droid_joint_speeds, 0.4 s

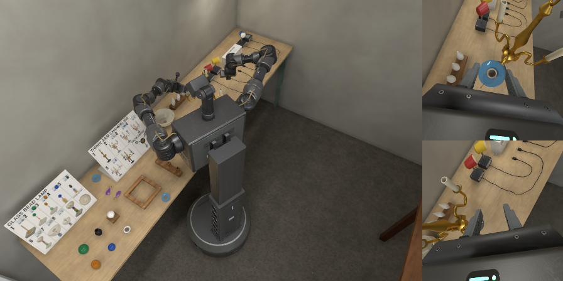R joints 116 63 -126 121 -67 -35 -9, 538 -481 328, 57 -29 -77, -47 -88 -1, 46. L joints 87 -3 -100 65 -31 1 -88, 639 -188 298, 27 -69 -67, -93 -38 2, 56. Torso joints 934. Base. Camera -777 507 1752, 50 -31 -80, -57 -82 -4

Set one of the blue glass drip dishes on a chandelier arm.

[0.00, 0.00, 0.00, 0.00, 0.00, 0.00, 0.00, 0.58, -0.02, -0.01, -0.01, -0.02, 0.02, 0.00, -0.02, 0.53, 0.000, 0.000, 0.000, 0.000]
